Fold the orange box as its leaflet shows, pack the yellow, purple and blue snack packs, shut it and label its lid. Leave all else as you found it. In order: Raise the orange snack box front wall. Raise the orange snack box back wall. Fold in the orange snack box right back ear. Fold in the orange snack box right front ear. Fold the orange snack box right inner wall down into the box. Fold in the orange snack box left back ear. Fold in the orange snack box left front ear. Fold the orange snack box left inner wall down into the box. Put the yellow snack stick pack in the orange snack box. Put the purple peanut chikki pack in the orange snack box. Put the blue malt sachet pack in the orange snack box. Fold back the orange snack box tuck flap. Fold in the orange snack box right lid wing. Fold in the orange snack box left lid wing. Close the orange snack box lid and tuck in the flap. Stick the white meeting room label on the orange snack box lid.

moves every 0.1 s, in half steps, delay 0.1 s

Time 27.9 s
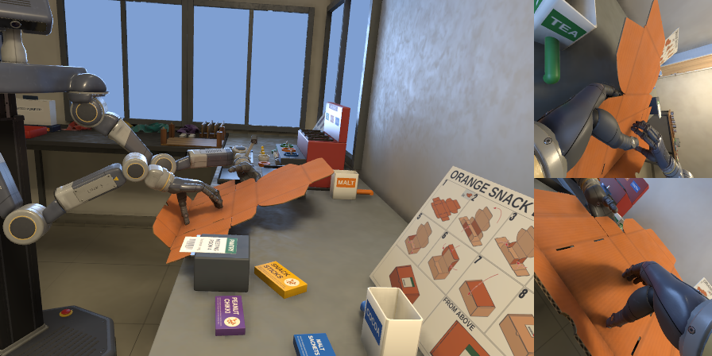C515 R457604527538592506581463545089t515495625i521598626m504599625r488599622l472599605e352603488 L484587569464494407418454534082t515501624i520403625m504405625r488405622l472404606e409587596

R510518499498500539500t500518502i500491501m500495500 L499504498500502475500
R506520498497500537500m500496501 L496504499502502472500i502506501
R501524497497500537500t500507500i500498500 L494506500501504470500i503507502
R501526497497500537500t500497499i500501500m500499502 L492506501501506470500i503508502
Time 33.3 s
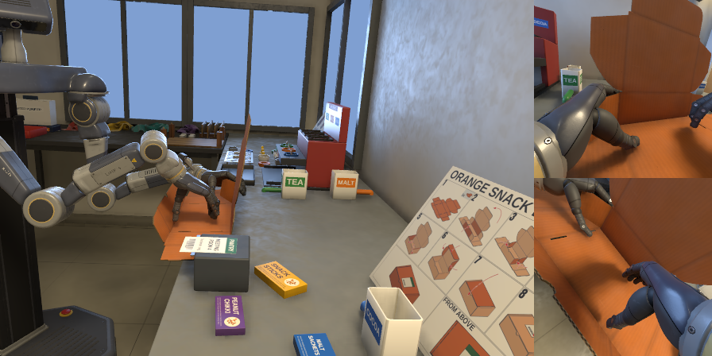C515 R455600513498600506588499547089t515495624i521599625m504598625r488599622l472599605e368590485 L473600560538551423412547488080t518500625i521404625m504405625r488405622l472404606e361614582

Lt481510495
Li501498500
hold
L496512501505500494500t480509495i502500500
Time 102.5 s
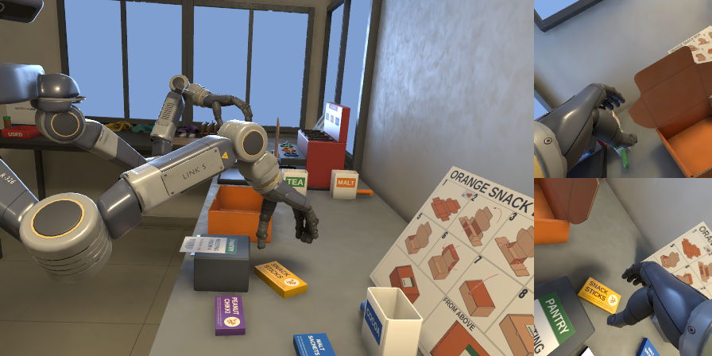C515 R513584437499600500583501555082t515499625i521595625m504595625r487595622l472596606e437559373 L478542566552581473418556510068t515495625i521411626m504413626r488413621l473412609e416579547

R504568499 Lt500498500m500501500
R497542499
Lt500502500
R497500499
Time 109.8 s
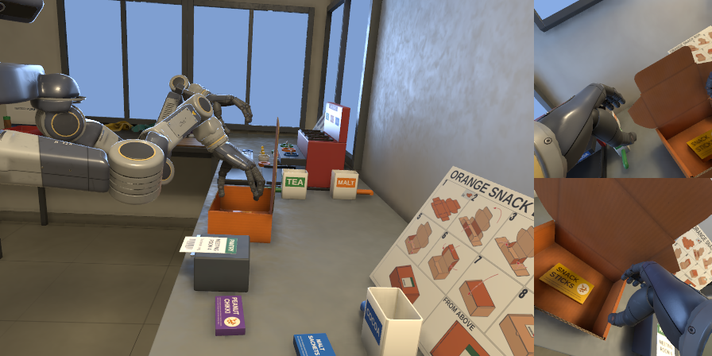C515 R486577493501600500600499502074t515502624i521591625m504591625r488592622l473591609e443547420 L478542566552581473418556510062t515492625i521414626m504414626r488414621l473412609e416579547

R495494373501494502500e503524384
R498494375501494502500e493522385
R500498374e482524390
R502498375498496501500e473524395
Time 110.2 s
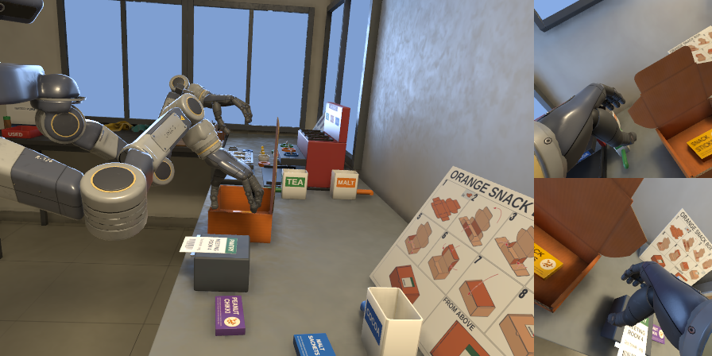C515 R485576462501600500600499506074t515502624i521591625m504591625r488592622l473591609e443553388 L478542566552581473418556510062t515492625i521414626m504414626r488414621l473412609e416579547

R504498375499494503500e464520394
R506498374501496502500e455520399
R509498377500496500500e450518409
R510502381500496500500e444520417
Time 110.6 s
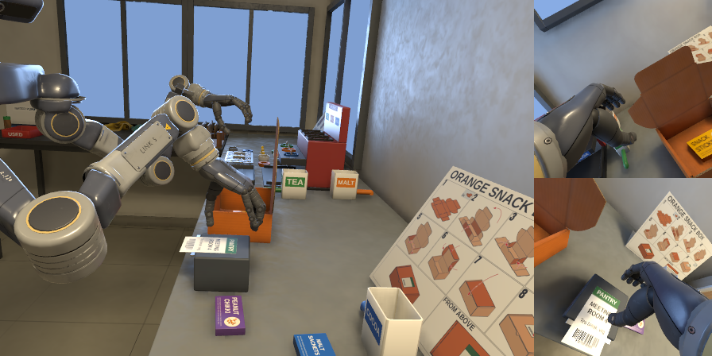C515 R486576438500600500600500509074t515502624i521591625m504591625r488592622l473591609e436557371 L478542566552581473418556510062t515492625i521414626m504414626r488414621l473412609e416579547

R508508386500496500500e441522428
R506518401500496500500e444526442
R506530418e452528461
R503544442498498501500e455534470
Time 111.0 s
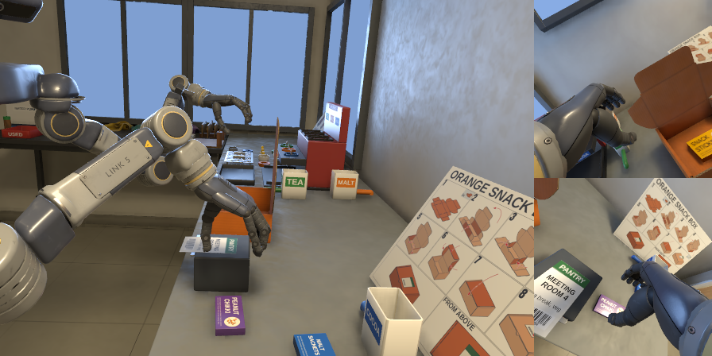C515 R488580413500600501599500512074t515502624i521591625m504591625r488592622l473591609e420564353 L478542566552581473418556510062t515492625i521414626m504414626r488414621l473412609e416579547

R502558460e461538483
R500572479e467544496
R499574492e471544501
R499548498e482528502
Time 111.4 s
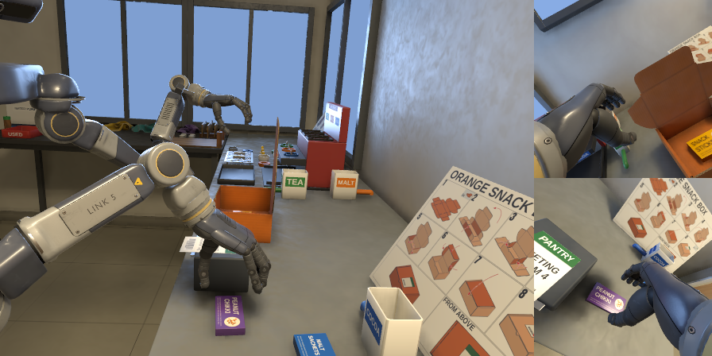C515 R489595408500600500599500513074t515502624i521591625m504591625r488592622l473591609e413573351 L478542566552581473418556510062t515492625i521414626m504414626r488414621l473412609e416579547

hold
R498500501
hold
hold
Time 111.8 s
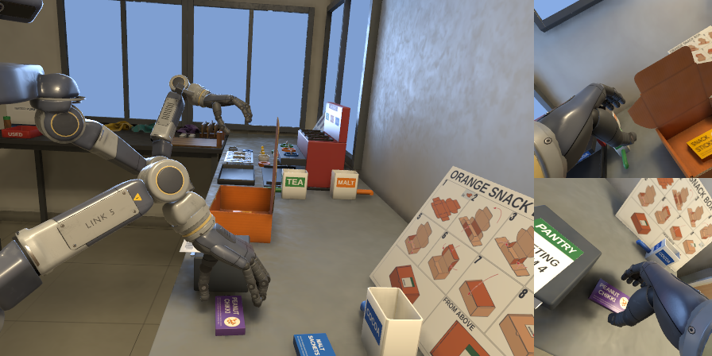C515 R489597408500600500599500513074t515502624i521591625m504591625r488592622l473591609e412574351 L478542566552581473418556510062t515492625i521414626m504414626r488414621l473412609e416579547

hold
R498514501t500509500i500491500m500492500r500492500l499491501
R496528501t500512500i500487500m500488500r500489500l499488501
R497534503t500512500i500488500m500488500r500489500l500489500
R497532503t500511500i500488500m500488500r500488500l500491499
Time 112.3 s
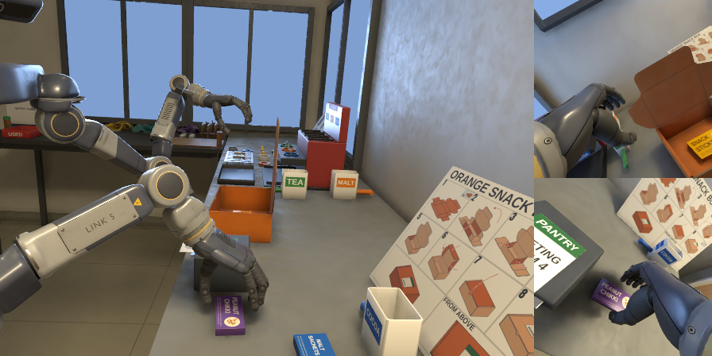C515 R489600408500600500599500513060t515509624i521583625m504584625r488585622l473583610e411576351 L478542566552581473418556510062t515492625i521414626m504414626r488414621l473412609e416579547

R499524503500502500500t500510500i500489500m500488500r500488500l500491500
R498514501t500498500i500499500m500499500r500494500l500496500
Rt500504499i500499499r500499500
R496510499t501510499i500498499m500501499r500499499
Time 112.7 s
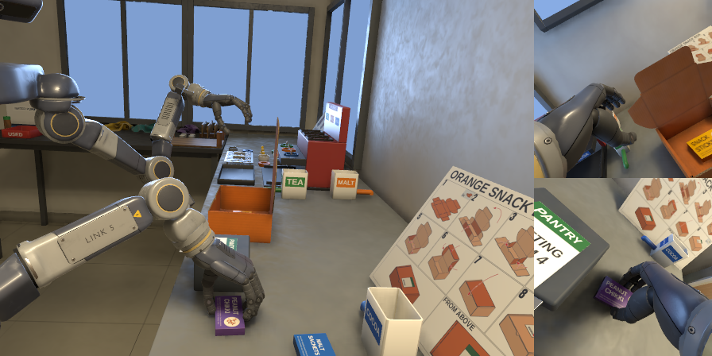C515 R489605409501600500599499512046t515514625i521575626m504575626r488574622l473572609e410578352 L478542566552581473418556510062t515492625i521414626m504414626r488414621l473412609e416579547

Rt501514498i500496499m500498499
Rr500499500
Rt501513498i500494499m500496499l500499500
R498496501r500499500
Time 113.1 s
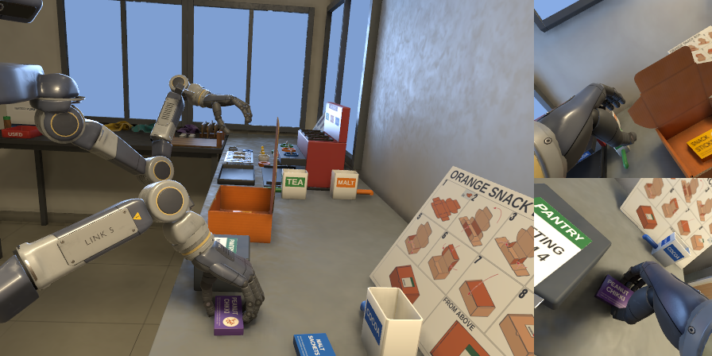C515 R489606409500600500599500512046t516515624i521576625m504576625r488576622l473573609e409579352 L478542566552581473418556510062t515492625i521414626m504414626r488414621l473412609e416579547

R498470501e511482494
R498440501t500512499e520466491
R497418499e527458491
R498412501e532454496
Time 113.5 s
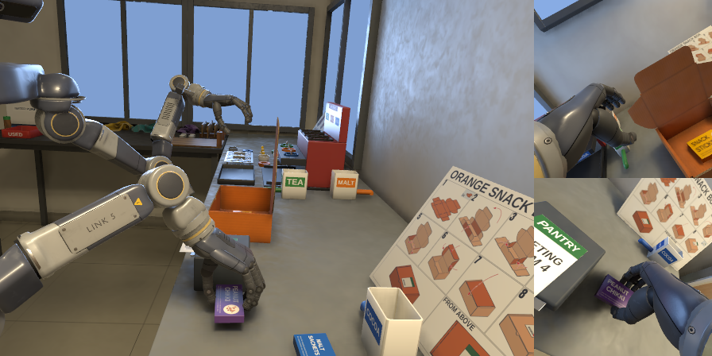C515 R488595409500600500599500512045t516516624i521576625m504576625r488576622l473572609e413573351 L478542566552581473418556510062t515492625i521414626m504414626r488414621l473412609e416579547

R499416509e534454500
R498424520e536454507
R496440539500502500500e542460518
R492456561e545468530
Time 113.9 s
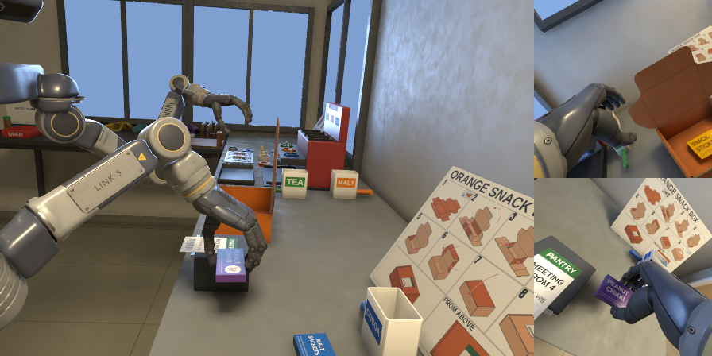C515 R488580412500600500599500512045t516516624i521576625m504576625r488576622l473572609e419565352 L478542566552581473418556510062t515492625i521414626m504414626r488414621l473412609e416579547

R491474585500502500500e553472548
R491486604500504500500e559476565
R488496615500504500500e559480580
R488500621500504500500e555482587
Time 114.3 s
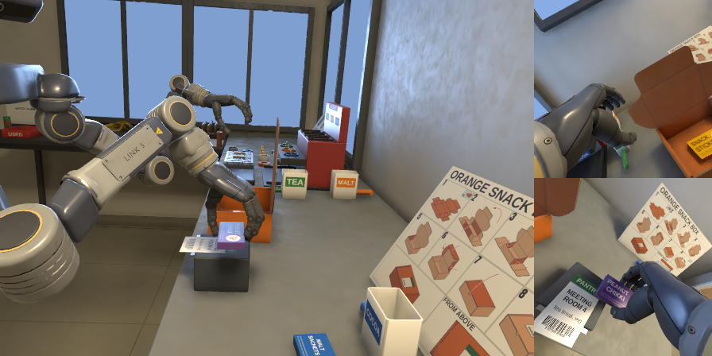C515 R487575432500600500600500509045t516516625i521576625m504576625r488576622l473572609e430558362 L478542566552581473418556510062t515492625i521414626m504414626r488414621l473412609e416579547

R488502621502504499500e549480594
R490502621502504499500e541484602
R492502620500504500500e533480605
R493504618499504498500
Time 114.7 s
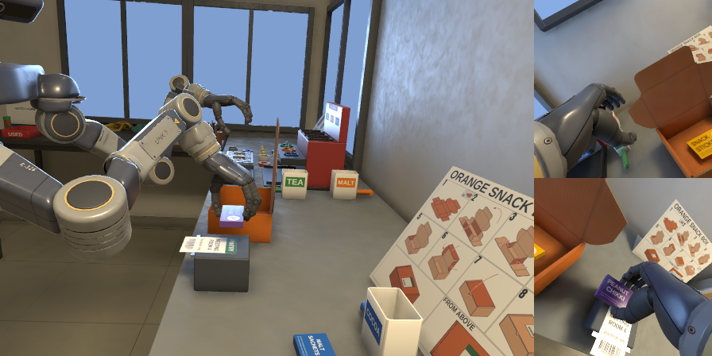C515 R485576462499600500600501506045t516516625i521576625m504576625r488576622l473572609e443553388 L478542566552581473418556510062t515492625i521414626m504414626r488414621l473412609e416579547

R497502616501504497500
R498502614502504499500
R500504613e497474610
R502504613500504500500
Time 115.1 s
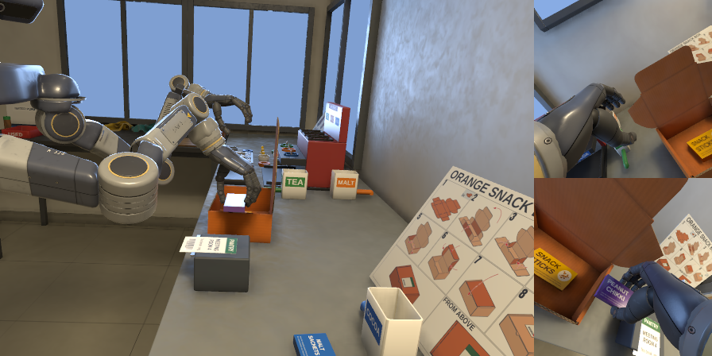C515 R485577485500600500600501503045t516516625i521576625m504576625r488576622l473572609e445550407 L478542567552581473418556510062t515492625i521414626m504414626r488414621l473412609e416579547

R504504612
R504506610501502497500
R504514597501502497500
R503526581501502497500
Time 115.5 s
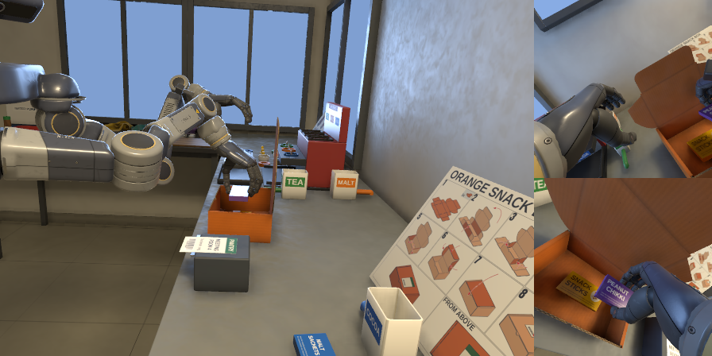C515 R487580512499600499600501500045t516516625i521576625m504576625r488576622l473572609e437544437 L478542567552581473418556510062t515492625i521414626m504414626r488414621l473412609e416579547

R502544560502502499500
R502560539502502499500
R502570518t499512498r500498499
R499570504
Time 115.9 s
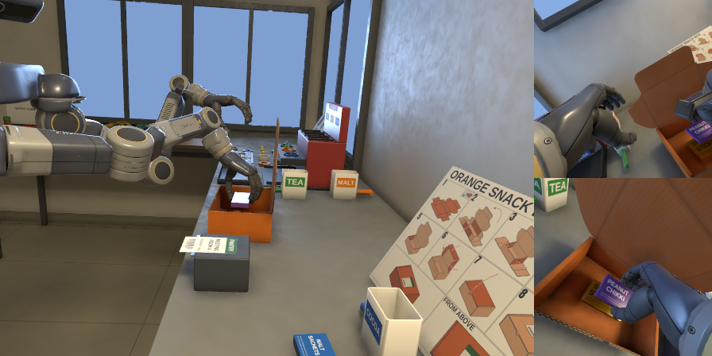C515 R487590522499600500600501499045t516516625i521576625m504576625r488576622l473572609e430545448 L478542567552581473418556510062t515492625i521414626m504414626r488414621l473412609e416579547

R499554498
R499532498
R497512499
hold
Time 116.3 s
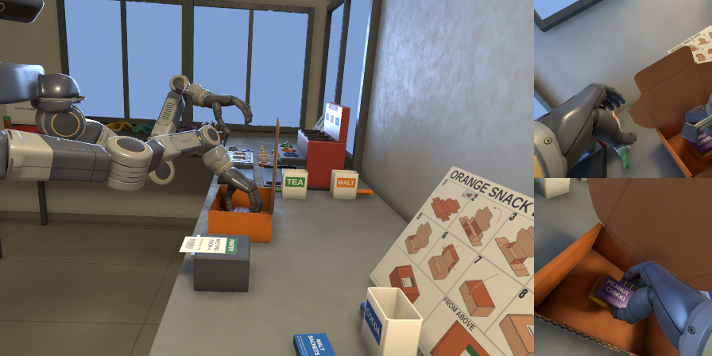C515 R487600522500600500600500499045t515516624i521576625m504576625r488576621l473572609e429551449 L478542566552581473418556510062t515492625i521414626m504414626r488414621l473412609e416579547

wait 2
Rt500509499i499495500m500497500r500499500
Rt500503500i500498500m500499500r500499500
Rt500499500i500501500m500501500r500501500l500501500
Rt500498500i500502500m500502500r500502500l500503500
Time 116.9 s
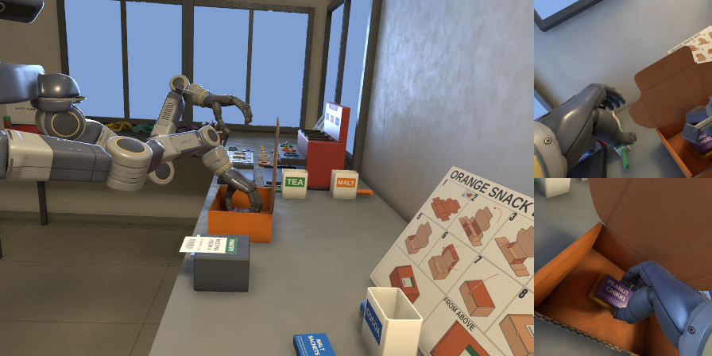C515 R487600522500600500600500499047t515514624i521577625m504577625r488576621l473572609e429551449 L478542567552581473418556510062t515492625i521414626m504414626r488414621l473412609e416579547

Rt500497500i500503500m500503500r500504500l500504500
Rt500496500i500504500m500504500r500505500l500505500
Rt500489500i500512500m500512500r500512500l500517499
Rt500487500i500514500m500514500r500514500l499519498
Rt500490500r500511500
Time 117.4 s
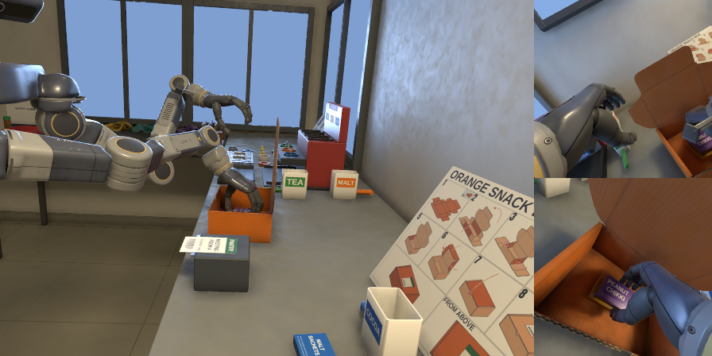C515 R487600522500600500600500499059t515509625i521583625m504583626r487583622l473582610e429551449 L478542567552581473418556510062t515492625i521414626m504414626r488414621l473412609e416579547

Rt500496500i500505500
Rr500502500
Rm500501500
R497494497
R497476497e503482503
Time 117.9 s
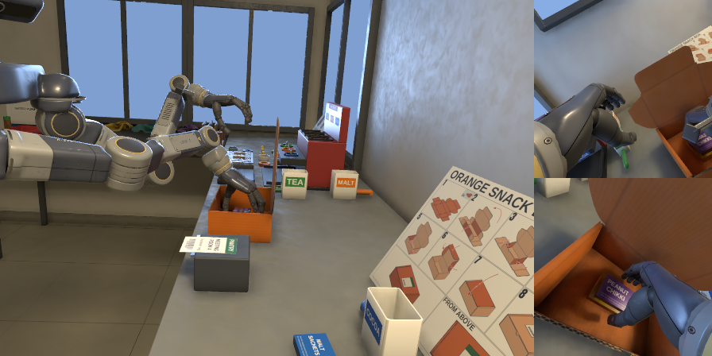C515 R487600522500600500600500499079t515500625i521594625m504593625r487594622l472594607e429551449 L478542567552581473418556510062t515492625i521414626m504414626r488414621l473412609e416579547

R498452494
R498428486
R496418474
R495426451500498500500
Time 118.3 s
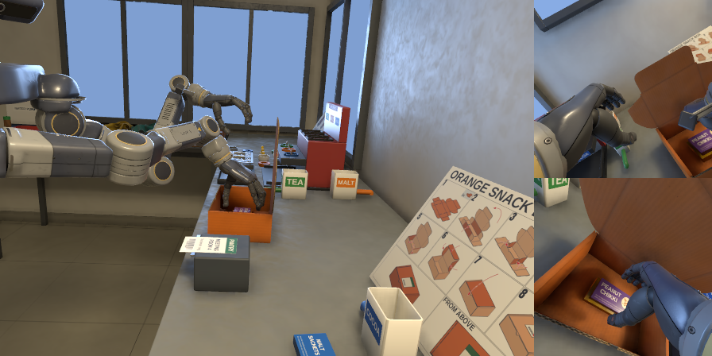C515 R487591521500600500600500499079t515500625i521594625m504594626r487594622l472594607e431546448 L478542567552581473418556510062t515492625i521414626m504414626r488414621l473412609e417579547

R494444428
R494464403500496500500e549506405
R493482387e545514383
R493492374501496502500
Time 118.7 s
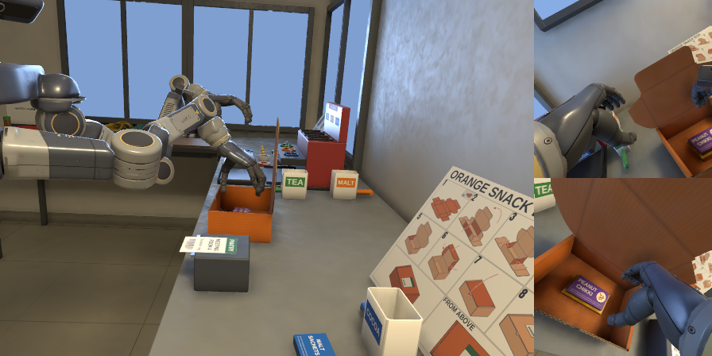C515 R486578507501600500600499501079t515500625i521594625m504594626r487594622l472594607e440545432 L478542567552581473418556510062t515492625i521414626m504414626r488414621l473412609e417579547

R495494372499494503500
R501494372498494501500
R508496374e499518385
R519496376501496502500e490514390
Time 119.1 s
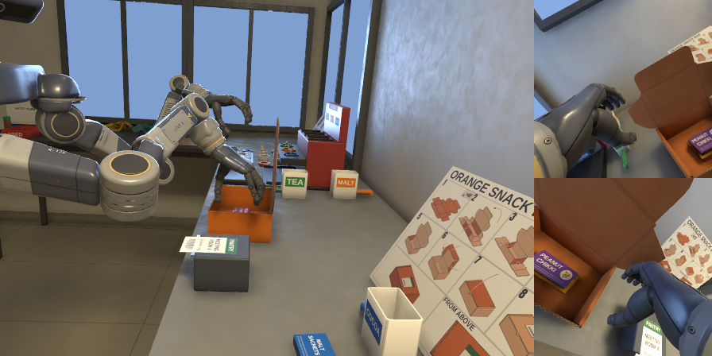C515 R486577480501600500600499505079t515500625i521594625m504594626r487594622l472594607e445551405 L478542566552581473418556510062t515492625i521414626m504414626r488414621l473412609e416579547

R526496378e482514397
R538498381498496501500e477512407
R545498383498496501500
R549498384500496500500
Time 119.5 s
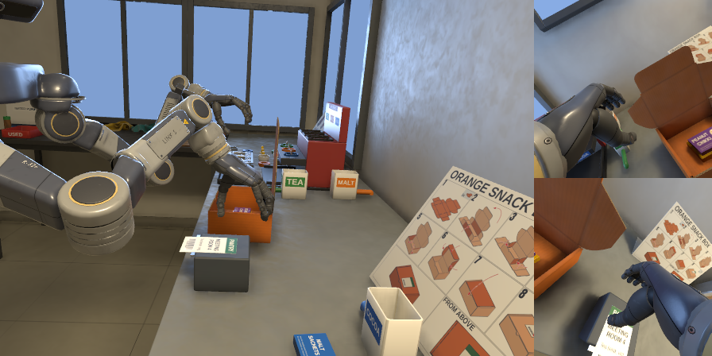C515 R492576453500600500600500507079t515500625i521594625m504594626r487594622l472594607e441553382 L478542566552581473418556510062t515492625i521414626m504414626r488414621l473412609e416579547

R553498384500496500500
R553500384e469504441
R553498384500498500500e471498448
R553498384500496500500e474498458
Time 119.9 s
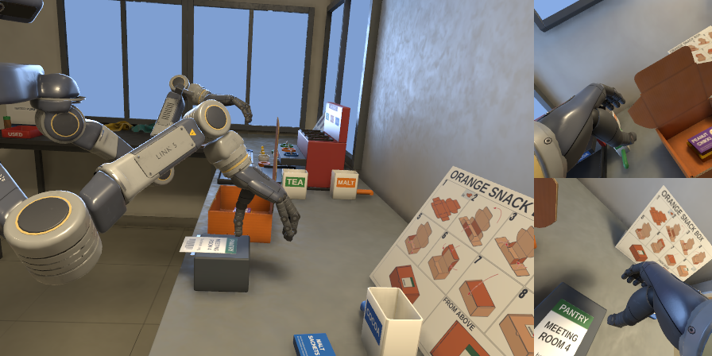C515 R503576428500600500599500510079t515500625i521594625m504594626r487594622l472594607e434556367 L478542566552581473418556510062t515492625i521414626m504414626r488414621l473412609e416579547

R554498386e480498469
R553500389499498498500e484496476
R550506394499496498500e491494484
R544516406
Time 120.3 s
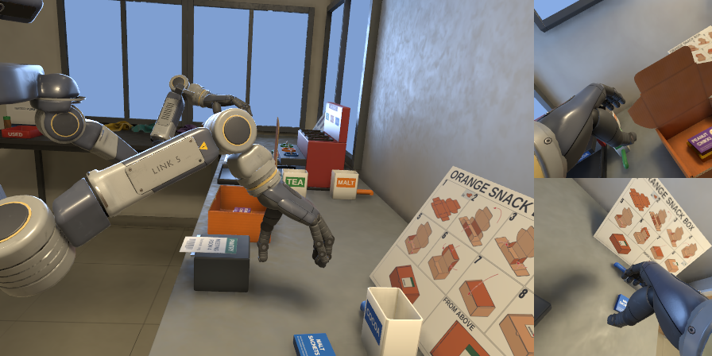C515 R515576403500600500599500513079t515500625i521594625m504594626r487594622l472594607e429555359 L478542566552581473418556510062t515492625i521414626m504414626r488414621l473412609e416579547

R535528424500498500500
R524544444
R517558461
R508572479499500498500
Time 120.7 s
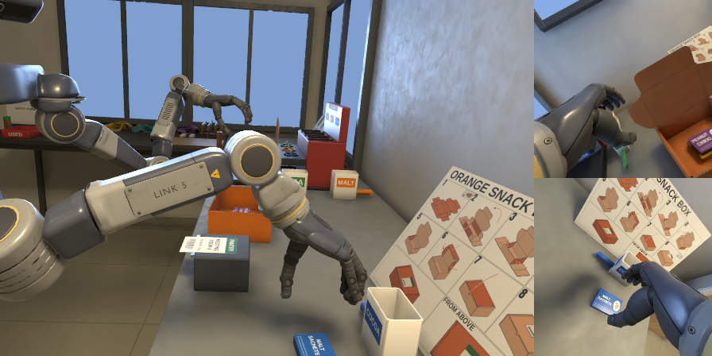C515 R524582386499600500599501514079t515500625i521594625m504594626r487594622l472594607e428556358 L478542566552581473418556510062t515492625i521414626m504414626r488414621l473412609e416579547

R501576491
R499550498
hold
R496498501
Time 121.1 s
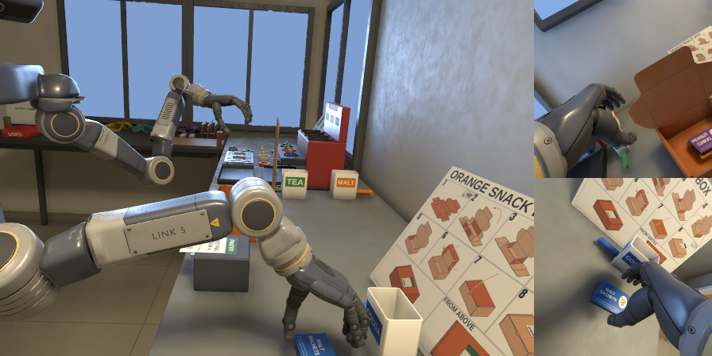C515 R525597383500600500599500515079t515500625i521594625m504594626r487594622l472594607e426564359 L478542566552581473418556510062t515492625i521414626m504414626r488414621l473412609e416579547

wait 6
R498498501
hold
hold
R499512503t500508500i500492500m500492500r500492500l500491502e500498500
